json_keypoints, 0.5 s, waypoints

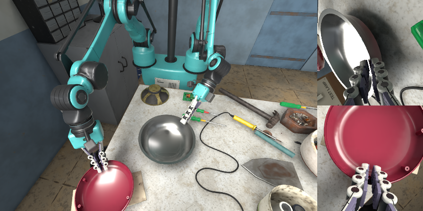R 790 -97 79, 28 19 -94, 56 -83 0, 6. L 527 158 70, 58 -39 -71, -59 40 -70, 5. Camera 943 145 579, -67 -17 -72, -22 97 -2
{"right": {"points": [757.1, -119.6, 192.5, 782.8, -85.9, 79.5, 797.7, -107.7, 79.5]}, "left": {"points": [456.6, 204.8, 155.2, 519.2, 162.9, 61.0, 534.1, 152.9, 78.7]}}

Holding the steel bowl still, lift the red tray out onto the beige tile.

{"right": {"points": [763.2, -124.7, 183.3, 791.6, -93.3, 70.6, 802.9, -109.8, 70.6]}, "left": {"points": [457.1, 204.3, 155.4, 520.7, 161.9, 62.4, 532.6, 153.8, 76.4]}}
